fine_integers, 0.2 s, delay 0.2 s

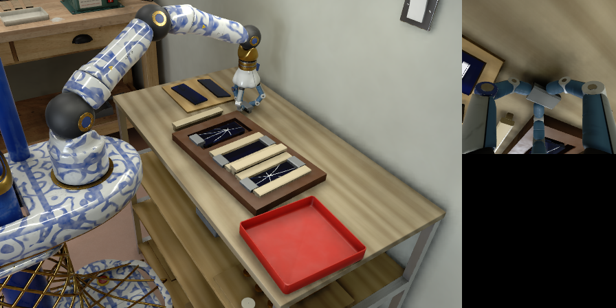R 656 74 850, -1 0 -100, 2 -100 0, 28, tips 0 -21 132, 19 10 131, -20 11 131. Base. Camera -147 -930 1592, 48 64 -59, 81 -58 3
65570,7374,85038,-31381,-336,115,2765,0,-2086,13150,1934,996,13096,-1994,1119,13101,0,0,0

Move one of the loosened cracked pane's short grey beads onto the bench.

65574,7331,84659,-31379,-323,150,3414,0,-2463,13169,2257,1211,13115,-2313,1337,13132,0,3,-1
